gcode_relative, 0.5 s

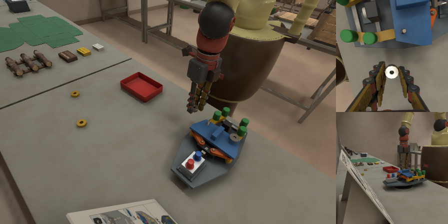R 489 46 96, 0 0 -100, 98 -21 0, 28. Base. Camera 927 225 504, -60 -39 -70, -61 79 8

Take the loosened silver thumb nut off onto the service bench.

G91 G1 X-5.7 Y-11.0 Z-50.8 A-0.1 B0.1 C-4.8 S17.2
